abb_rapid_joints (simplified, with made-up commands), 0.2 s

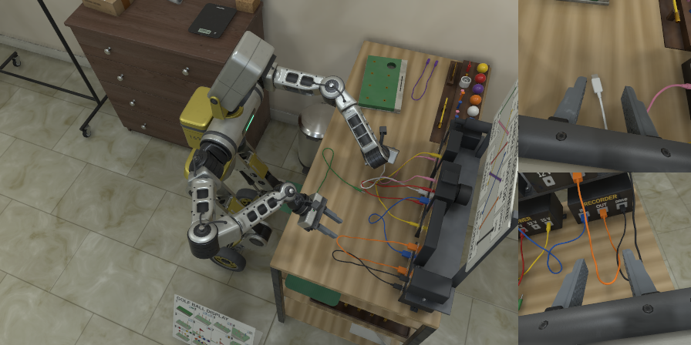R joints 125 63 -123 131 45 -62 -96, 500 -241 1005, 82 -2 -57, -2 -100 0, 45. L joints 95 3 -113 51 -109 106 128, 576 186 911, 9 74 -67, 99 -12 0, 45. Torso joints 346. Base. Camera 582 -847 2292, -26 47 -84, 93 37 -7
T_ROB_R: MoveAbsJ [124.9,62.6,-123.5,130.6,44.5,-62.0,-96.1], v10, fine, tool0;
T_ROB_R: g_MoveTo 44.6;
T_ROB_L: MoveAbsJ [94.9,2.7,-113.5,51.4,-108.6,106.3,127.9], v10, fine, tool0;
T_ROB_L: g_MoveTo 44.6;
Set_torso [345.6];
Set_base [0.0,0.0,0.0];

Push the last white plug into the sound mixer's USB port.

T_ROB_L: MoveAbsJ [93.6,1.1,-113.3,46.7,-107.9,107.5,128.5], v100, fine, tool0;
